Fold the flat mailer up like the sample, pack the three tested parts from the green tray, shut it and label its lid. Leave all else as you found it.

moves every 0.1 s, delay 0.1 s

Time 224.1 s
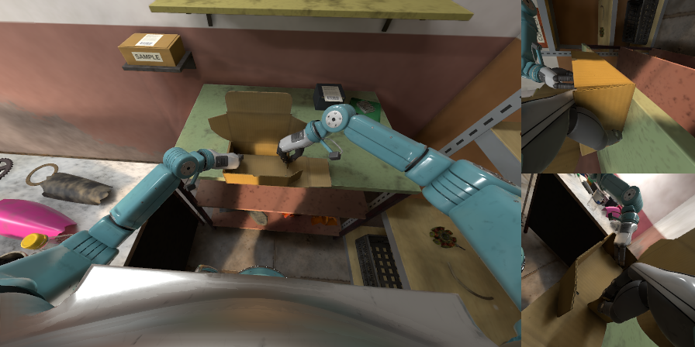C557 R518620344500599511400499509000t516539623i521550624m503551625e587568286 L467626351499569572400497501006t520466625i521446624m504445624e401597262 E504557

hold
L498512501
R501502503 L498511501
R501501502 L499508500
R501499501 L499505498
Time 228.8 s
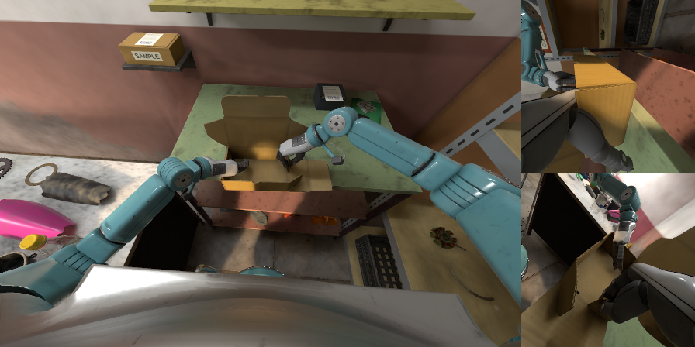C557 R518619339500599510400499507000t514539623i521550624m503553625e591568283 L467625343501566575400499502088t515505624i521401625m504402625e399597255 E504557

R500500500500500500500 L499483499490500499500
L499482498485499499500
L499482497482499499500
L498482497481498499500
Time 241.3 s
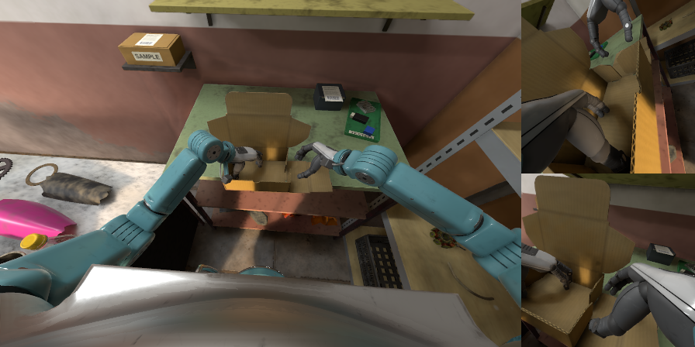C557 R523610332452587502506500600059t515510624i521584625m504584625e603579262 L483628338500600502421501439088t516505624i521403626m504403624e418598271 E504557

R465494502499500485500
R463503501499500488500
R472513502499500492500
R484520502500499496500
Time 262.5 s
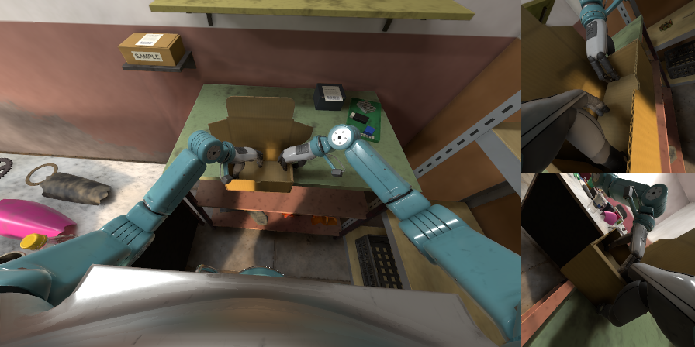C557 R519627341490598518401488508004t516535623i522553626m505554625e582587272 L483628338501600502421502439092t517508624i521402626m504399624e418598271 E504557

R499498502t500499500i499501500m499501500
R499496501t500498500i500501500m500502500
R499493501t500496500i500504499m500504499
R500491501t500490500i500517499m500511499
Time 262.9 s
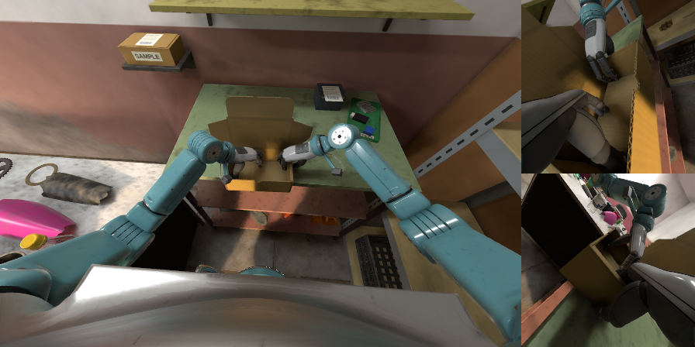C557 R519626341490598518401488508009t515532623i522556626m503557626e582587273 L483628338501600502421502439092t517508624i521402626m504399624e418598271 E504557

R500489500502500499500t500486501i499517499m501515499
R499488498505501497500t500483501i499518500m501517500 L497515498
R499487495511502495500t500482501i500516500m501518500
R499487493515502493500t500482500i500517500m500518500
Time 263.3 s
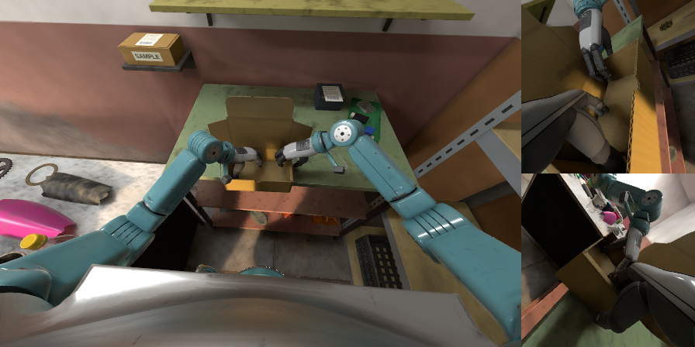C557 R519621341492597522401490508039t515519624i521573625m504572625e584586272 L483628338501600502421502439092t517508623i521402626m504400624e418598271 E504557

R499488492516503493500t500482500i500518500m500518500
R499487493514503493500t500485500i500515500m500515500 Lt499495501
R499485494506504495500t500492500
R500483496496505498500t500499500i500503500
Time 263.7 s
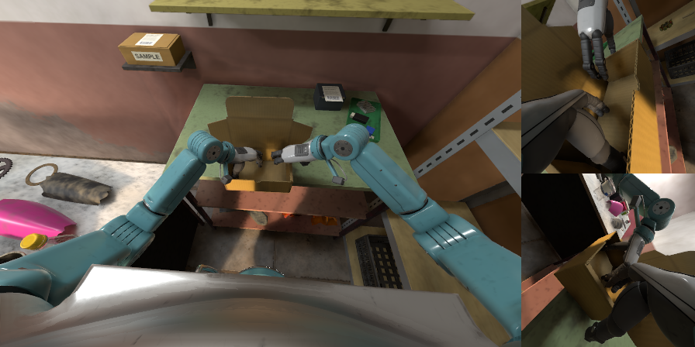C557 R519615338503590543401498511083t515497625i521595626m504594625e588588267 L483628338501600502421502439093t516509623i521403626m504400624e418598271 E504557

R500482498489505502500
R501483498485506504500
R503487498486509507500
R505491498489511510500
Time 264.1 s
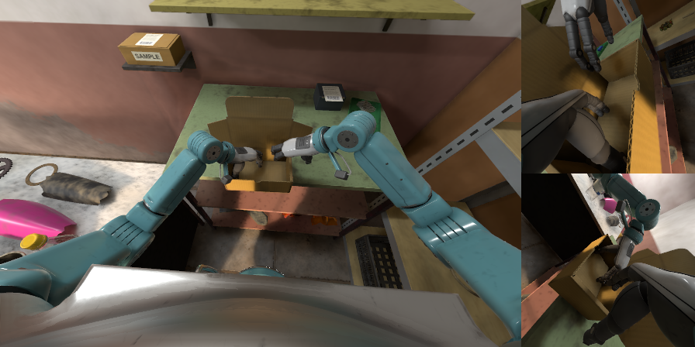C557 R520607335504596529402498521087t515496625i521598626m504598625e587585271 L483628338501600502421502439093t516509623i521403626m504400624e418598271 E504557

R505493497490512512500
R506494498491512512500
R506495498491512512500
R507495497491512512500
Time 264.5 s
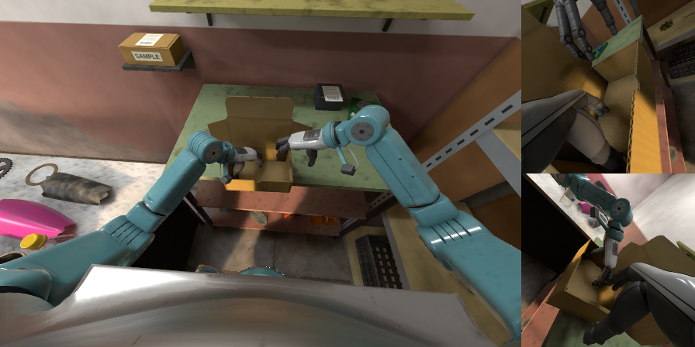C557 R521604334493598517408487536087t515496625i521598626m504598625e589586268 L483628338501600502421502439093t516509623i521403626m504400624e418598271 E504557

R507495497491512512500
R507496497491512512500
R508497497491513512500
R508497497492513512500
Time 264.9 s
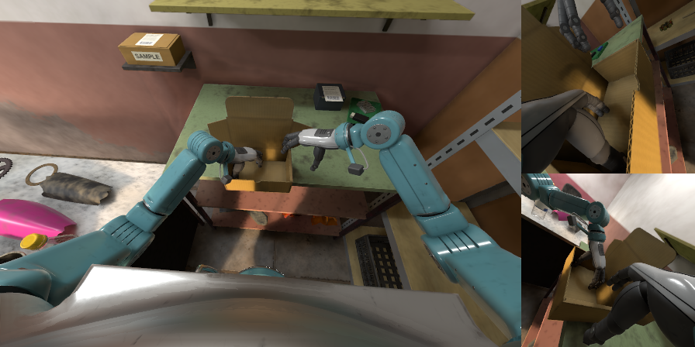C557 R524601331478597506419478554087t515496625i521598626m504598625e591589263 L483628338501600502421502439093t516509623i521403626m504400624e418598271 E504557

R508497497492512512500
R509498497491512512500
R511499498491512511500
R512499500491512511500
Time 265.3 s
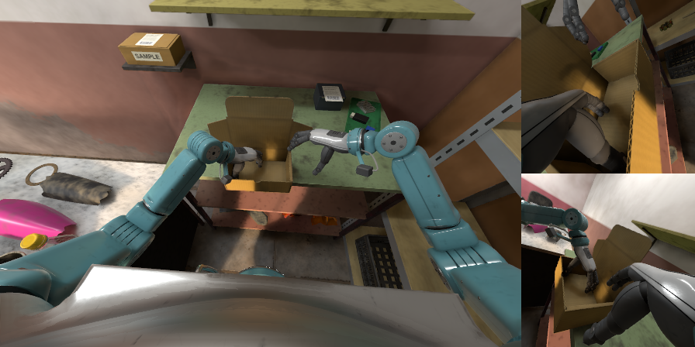C557 R527600329461592500436472571087t515496625i521598626m504598625e593591256 L483628338501600502421502439093t516509623i521403626m504400624e418598271 E504557

R515499504491512512500
R517500506491513512500e499506487
R518500507491513512500e498506487
R518501507491512512500
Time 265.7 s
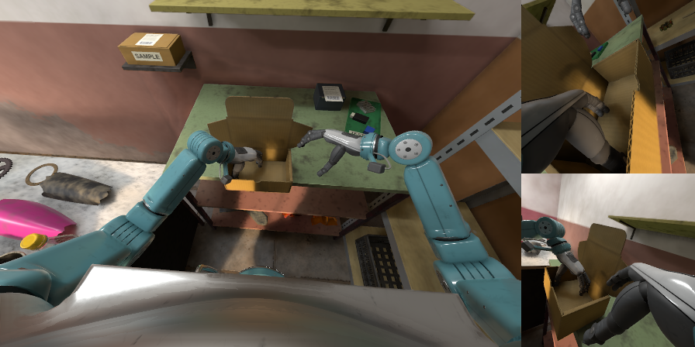C557 R533598330443582498458473587087t515496625i521598626m504598625e593594248 L483628338501600502421502439093t516509623i521403626m504400624e418598271 E504557

R518501506492512512500
R518502506492512511500
R517502511491512511500
R515502518491512511500
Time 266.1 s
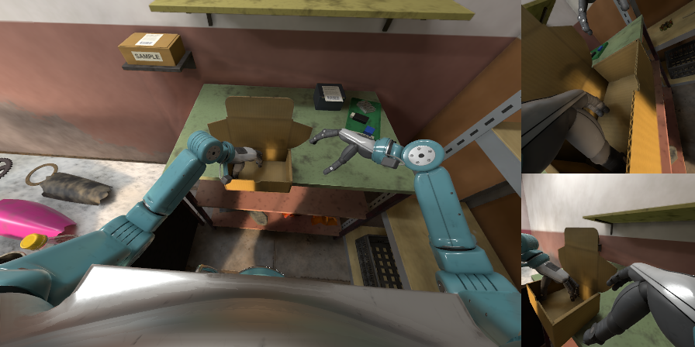C557 R540598332431572499476478594087t515496625i521598626m504598625e593595245 L483628338501600502421502439093t516509623i521403626m504400624e418598271 E504557

R511501532492511511500
R508501545493511510500
R505501553493511509500
R503501555493511509500
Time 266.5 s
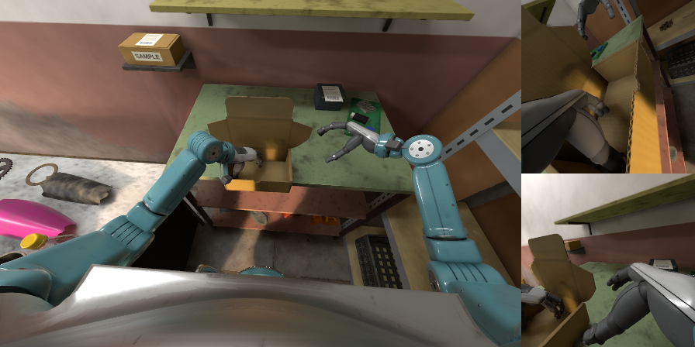C557 R545598347419559504497489599087t515496625i521598626m504598625e588595255 L483628338501600502421502439093t516509623i521403626m504400624e418598271 E504557

R498500554493510509500
R495501549494509508500
R495501534496507506500
R496501519498504503500
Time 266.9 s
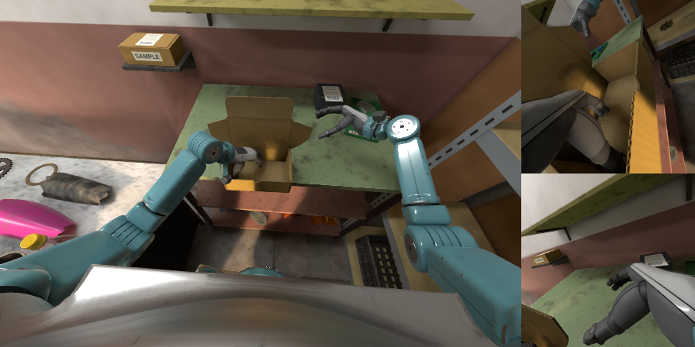C557 R544597366413549509510498600087t515496625i521598626m504598625e582591267 L483628338501600502421502439093t516509623i521403626m504400624e418598271 E504557

R498501508
hold
R500501502
hold
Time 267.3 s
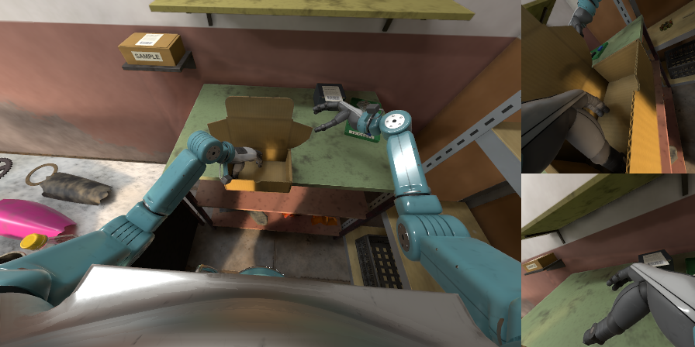C557 R543597371412547511513500599087t515496625i521598626m504598625e580589271 L483628338501600502421502439093t516509623i521403626m504400624e418598271 E504557

hold
R498501500t500501500i500499500m500498500
R494501498500501500500t500504500i500496500m500495500
R484501494i500496500m500495500
R475502489t500504500i500496500m500495500
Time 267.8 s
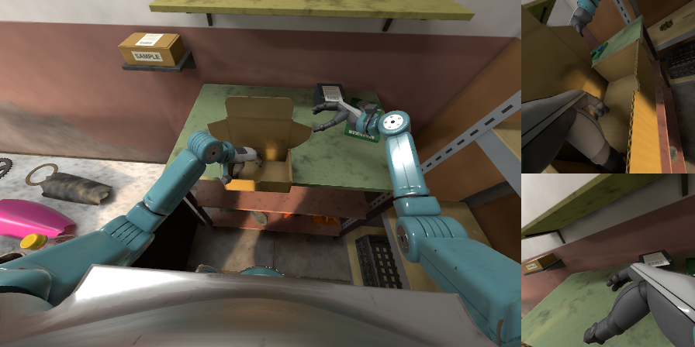C557 R542597370413547512514500599082t515498625i521595626m504595625e580590270 L483628338501600502421502439093t516509623i521403626m504400624e418598271 E504557

R474502479t500504500i500496500m500495500
R478503470499500500500i500496500m500495500
R483504466t500503500i500496500m500495500
R485504465t500503500i500496500m500495500
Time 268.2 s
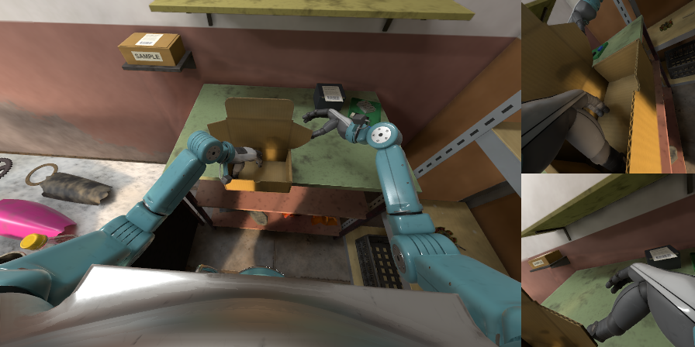C557 R532598360413547513514500599072t515503625i521590626m504589625e578596262 L483628338501600502421502439093t516509623i521403626m504400624e418598271 E504557

R482503471t500503500i500496500m500495500
R477501480t501502500i500496500m500495500
R473499489t501502500i500496500m500495500
R472498496t502502500i500496500m500495500
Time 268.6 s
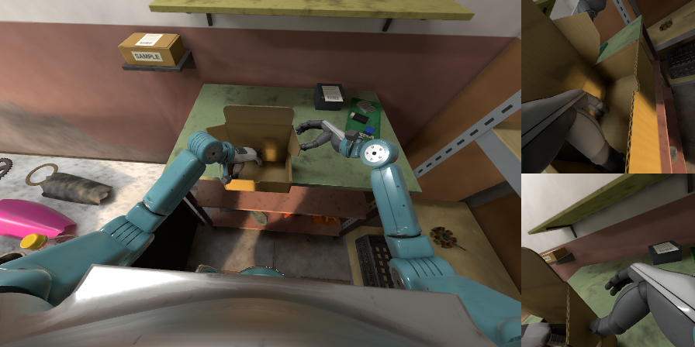C557 R524598349413547513514500599058t514511625i521585626m504583625e576601252 L483628338501600502421502439093t515509623i521403626m504400624e418598271 E504557

R473498502t501502500i500496500m500495500
R476499506500500500500t501503500i500495500m500495500
R482500507t501504500i500495500m500495500e494499508
R488501506t502499500i500495500m500495500e501497507
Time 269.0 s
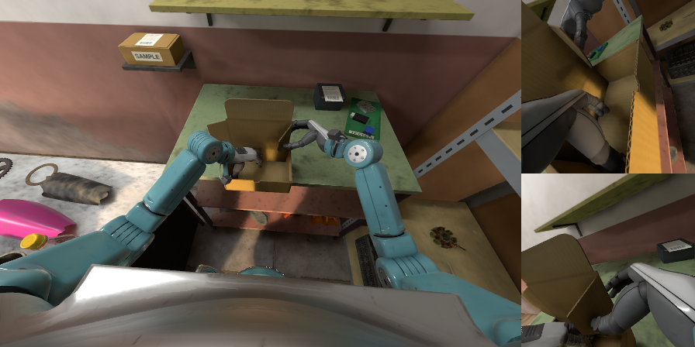C557 R513597349413547512514500599047t513516624i521579626m504576625e570602254 L483628338501600502421502439093t515509623i521403626m504400624e418598271 E504557

R493501505t502497500i500495500m500495500e501498504
R496501503i500495500m500495500
Ri500494500m500495500
R498502502i500494500m500495500
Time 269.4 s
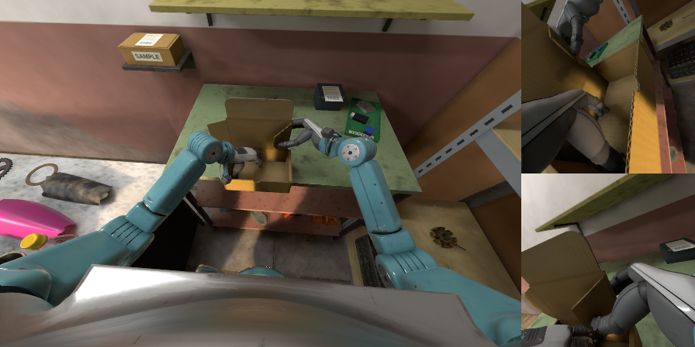C557 R511597350413547512514500599043t514514624i521573626m504570625e571601255 L483628338501600502421502439093t515509623i521403626m504400624e418598271 E504557

Ri500494500m500495500
R497501502i500494500m500495500
Ri500494500m500495500
R497502502i500494500m500495500
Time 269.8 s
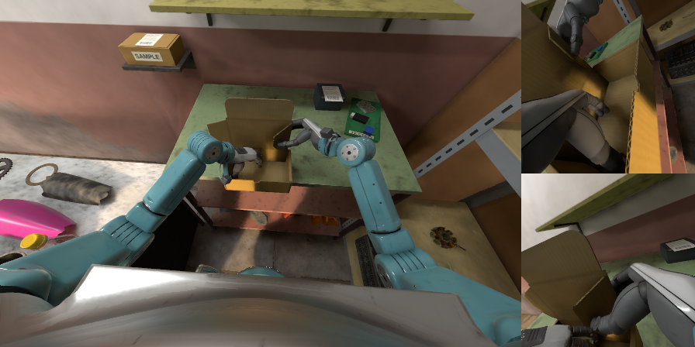C557 R511597350413547512514500599036t514514624i521565626m504564625e570601255 L483628338501600502421502439093t515509623i521403626m504400624e418598271 E504557

Ri500494500m500495500
R498501502i500494500m500495500
R498501502i500494500m500495500
Ri500494500m500495500
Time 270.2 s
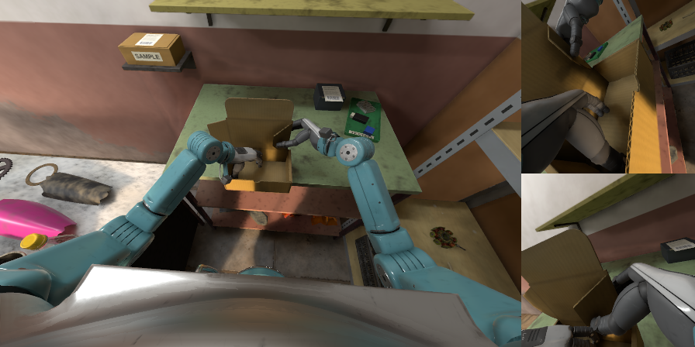C557 R510597350413547512514500599029t514513624i521558626m504557625e570601256 L483628338501600502421502439093t515509623i521403626m504400624e418598271 E504557

R497502502i500493500m500495500
Ri500494499m500495500
Rt501509499i500496498m500499499
R497501501t502519498i499493496m500498498
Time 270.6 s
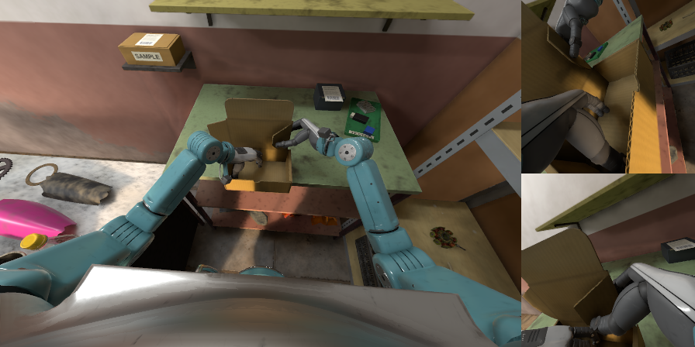C557 R510598351413547512514500599024t514513624i521552626m504553626e569601256 L483628338501600502421502439093t515509623i521403626m504400624e418598271 E504557

Rt502527495i499489494m500496497
R498501502i499487494m500494497
Rt500511498i499489497m500492498
hold
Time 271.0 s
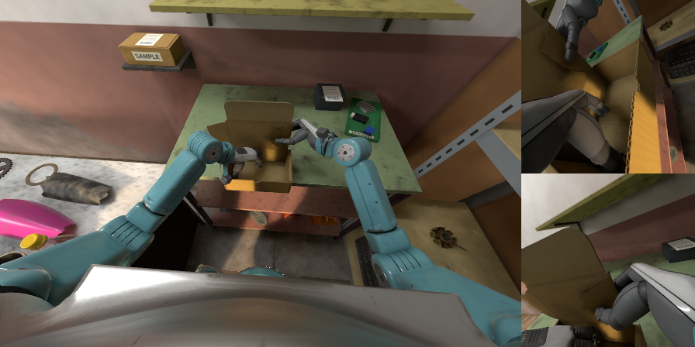C557 R509598351413547512514500599005t516529623i521548623m504550623e569602256 L483628338501600502421502439093t515509623i521403626m504400624e418598271 E504557

Rt500509498i499490496m501493498
Rt500513497i499489495m501493497
Rt501516495i499489494
Rt501517495
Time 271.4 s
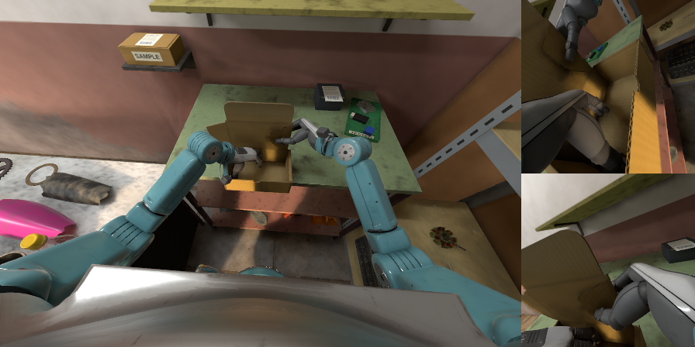C557 R509598351413547513514500599004t515527624i523544623m504548624e569601256 L483628338501600502421502439093t515509623i521403626m504400624e418598271 E504557

Ri496491496
Re512496502
Re527490506
Ri498489494m501493496e535485509
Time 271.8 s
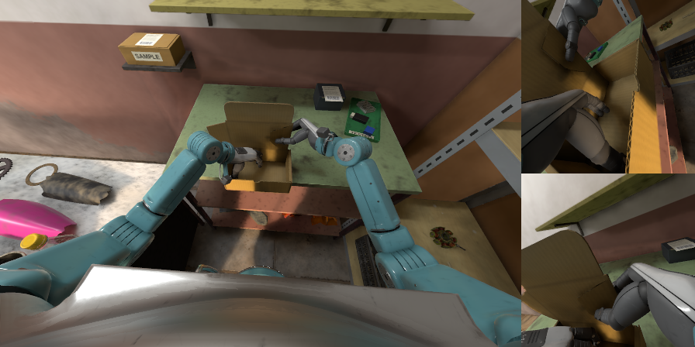C557 R509598351413547513514500599004t515528624i521545624m504548624e571601256 L483628338501600502421502439093t515509623i521403626m504400624e418599271 E504557

Re535482511
Re532480512
Re529478512
Rt501517495i498491496m500494497e526477512
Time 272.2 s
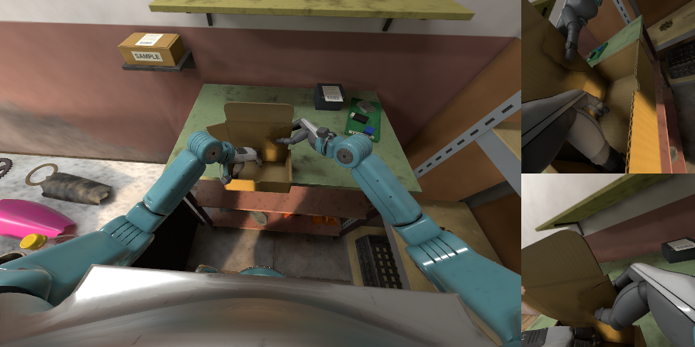C557 R509597351413547513514500599004t515528624i522545624m505548624e585593261 L483628338501600502421502439093t515509623i521403626m504400624e418598271 E504557

Rt501516495e522477512
Rt501517494m500494496e514484509
R499501501t501515496i497492496
Rt500513497i497493497m500495497
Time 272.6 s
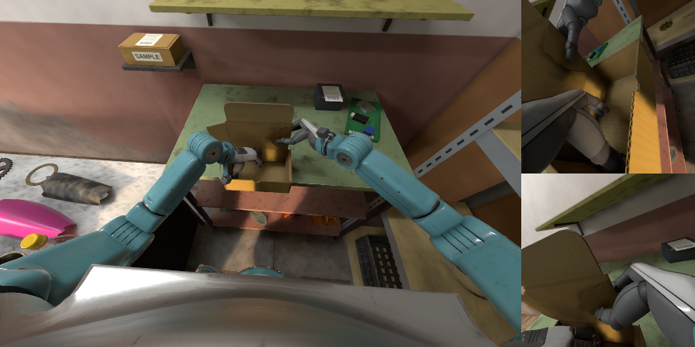C557 R509598351413547513514500599004t515528623i522545624m504548624e594584265 L483628338501600502421502439093t515509623i521403626m504400624e418598271 E504557

Rt501515496i498491496m501494497
Rt501517495i499489495
Rt501513496i498492496m500495497
Rt500505499i498498499m499498499
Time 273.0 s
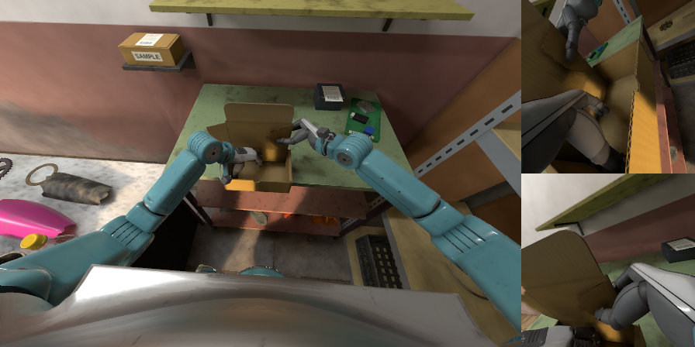C557 R509598351413547512514500599004t515528624i522545624m505548624e594584265 L483628338501600502421502439093t515509623i521403626m504400624e418598271 E504557

R499501500t500499500i500501500m499501500
R500502498t500499500i501501501m500502500
R502501496t500498500i500502501m500502500
R506501496t500498500i500502500m500502500
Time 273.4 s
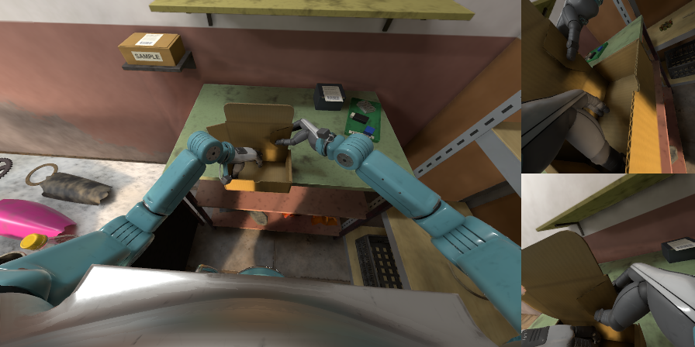C557 R509597350413547513514500599009t514526624i521549625m504551625e595585265 L483628338501600502421502439093t515509623i521403626m504400624e418598271 E504557

R510501496t501496500i499506499m500506499
R516500496t501491500i499519499m500514499
R520500496t502486500i499526497m500521499
R523499496t501480499i499529495m501524498
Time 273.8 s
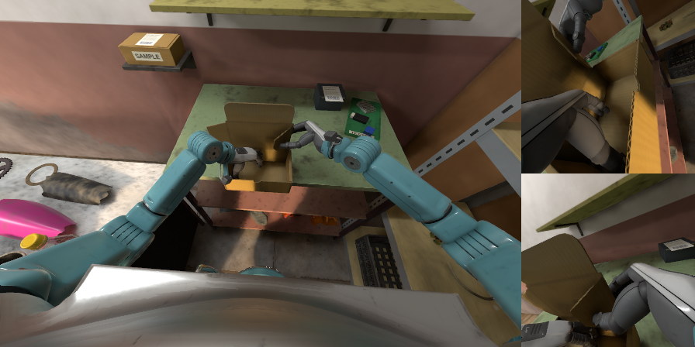C557 R515597347413547513514500599036t515516624i520566625m504567625e600583261 L483628338501600502421502439093t515509623i521403626m504400624e418598271 E504557

R524498496t500483500i500524499m501524499
R526496495501501499500t500485500i501517501m500518500
R525494493503502497500t500490501i501511503m500512502
R517488491508502494500t500496500i501505502m500506501
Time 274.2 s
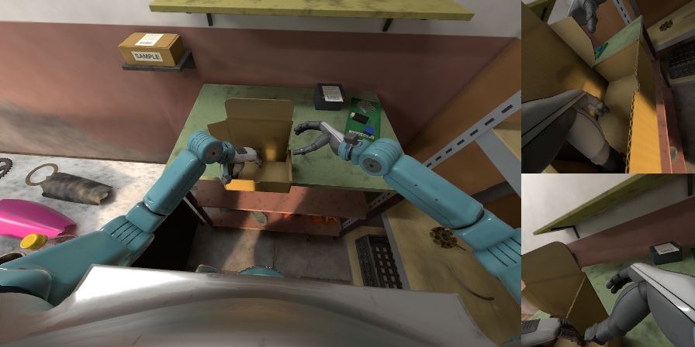C557 R524596345413548514515499599079t515497624i521591624m504590624e606579258 L483628338501600502421502439093t515509623i521403626m504400624e418598271 E504557

R509484489512503491500t500501500
R504482489513505489500t500504500
R502481489514505488500t500504500e499508486
R502480490514505488500
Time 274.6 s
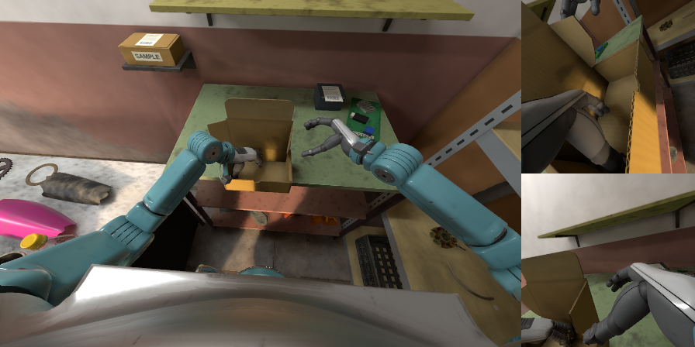C557 R529589340422556528519480596083t515497625i521594625m504594625e609580250 L483628338501600502421502439093t515509623i521403626m504400624e418598271 E504557

R502481490514505488500t500502500
R498483490514504489500
R494484491515504489500
R488487493515505488500
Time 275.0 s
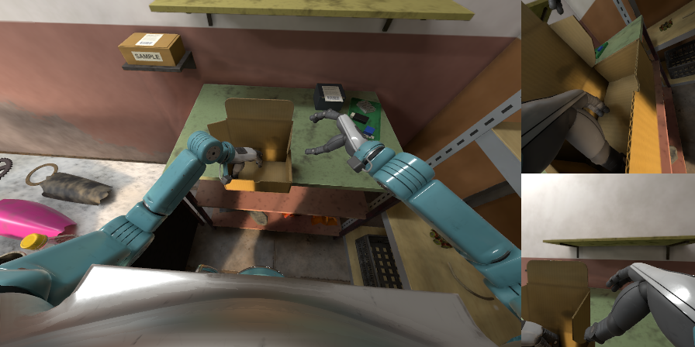C557 R529581336435561545520456588080t515499625i521594626m504595625e607583245 L483628338501600502421502439093t515509623i521403626m504400624e418598271 E504557

R483489494514505488500
R480489495514505489500
R480489495514505489500
R480489495514505488500
